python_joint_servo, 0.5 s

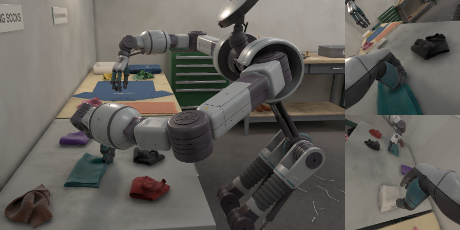R joints -32 99 63 103 119 -61 -45, 646 -438 1002, 0 0 -100, 50 87 0, 46, tips 21 25 153, 30 91 155, 6 91 155. L joints 101 43 -80 92 112 -69 -68, 695 97 821, -2 -5 -100, 30 95 -5, 0, tips 23 -51 151, 30 -71 154, 5 -69 153. Torso joints 393. Base. Camera 586 1332 1394, -12 -95 -30, -99 12 1
right.servo_j([-0.562, 1.734, 1.098, 1.805, 2.084, -1.069, -0.790])
right.gripper.move(0.046)
right.move_thumb(0.021, 0.025, 0.153)
right.move_index(0.030, 0.091, 0.155)
right.move_middle(0.006, 0.091, 0.155)
left.servo_j([1.754, 0.753, -1.399, 1.600, 1.958, -1.200, -1.188])
left.gripper.move(0.000)
left.move_thumb(0.023, -0.051, 0.151)
left.move_index(0.030, -0.071, 0.154)
left.move_middle(0.005, -0.069, 0.153)
torso.move(0.393)
base.move(0.000, 0.000, 0.000)

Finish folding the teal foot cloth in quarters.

right.move_index(0.030, 0.090, 0.155)
right.move_middle(0.006, 0.090, 0.155)
left.servo_j([1.768, 0.757, -1.396, 1.612, 1.950, -1.211, -1.170])
left.move_thumb(0.024, -0.067, 0.145)
left.move_index(0.029, -0.056, 0.148)
left.move_middle(0.006, -0.064, 0.151)
